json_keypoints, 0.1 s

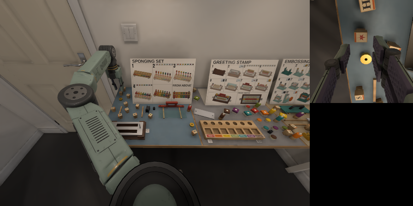R 841 261 80, 0 -1 -100, -6 -100 1, 35. Base. Head 0 46. Camera 237 0 539, 70 0 -72, 0 -100 0
{"arm": {"points": [840.9, 261.7, 199.9, 842.2, 288.4, 79.8, 838.8, 233.6, 80.1]}, "base": [0.0, 0.0, 0.000], "head": [-0.001, 0.799]}

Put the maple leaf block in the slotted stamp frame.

{"arm": {"points": [840.8, 261.2, 197.0, 843.1, 288.5, 76.9, 839.5, 233.7, 77.0]}}
